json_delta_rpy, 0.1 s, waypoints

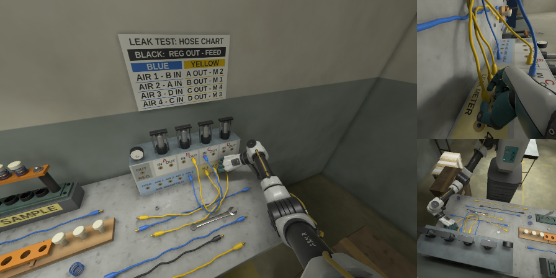R 621 -345 889, 70 13 -70, -13 99 5, 12, tips 17 28 106, 17 66 108, 6 43 74, -10 41 65, -22 40 59. Base. Head -22 33. Camera 85 -38 1498, 76 -31 -56, -38 -93 0

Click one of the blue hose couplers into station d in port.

{"arm": {"position": {"x": -7.3, "y": 0.1, "z": 14.2}, "rotation": {"roll": 0.0, "pitch": -0.1, "yaw": -0.2}, "thumb": {"thumb_x": 0.9, "thumb_y": -0.1, "thumb_z": 0.8}, "index": {"index_x": -0.2, "index_y": -0.4, "index_z": -0.2}, "middle": {"middle_x": 0.0, "middle_y": 0.1, "middle_z": 0.5}, "ring": {"ring_x": 0.0, "ring_y": 0.0, "ring_z": 1.3}, "little": {"little_x": 0.4, "little_y": 0.1, "little_z": -0.3}}, "base": {"forward": -0.1, "left": 0.0, "turn_left": 0.0}, "head": {"pan": -0.2, "tilt": 0.8}}
